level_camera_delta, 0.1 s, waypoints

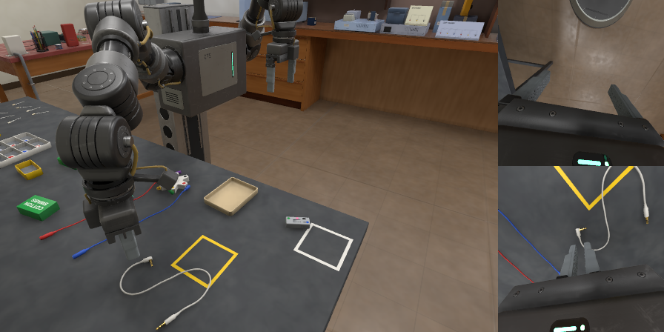R -208 391 346, 0 100 0, 46 0 -89, 14. L 99 266 895, 0 100 0, 59 0 81, 110. Camera 440, 0 54 84, 100 0 0

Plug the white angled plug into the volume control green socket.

R500525499500500500500 L500499500
